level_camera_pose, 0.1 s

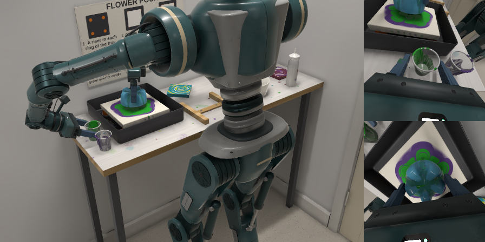R -209 652 1333, -11 99 0, -14 -1 99, 97. L -344 718 1176, 77 49 40, 46 1 -89, 72. Base. Camera 758, -1 51 86, 100 3 0
R448663583489599500486499599097 L414680544577549540546501411072 B500500500

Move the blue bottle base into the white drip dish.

R454658585489599500488499599095 L405672538
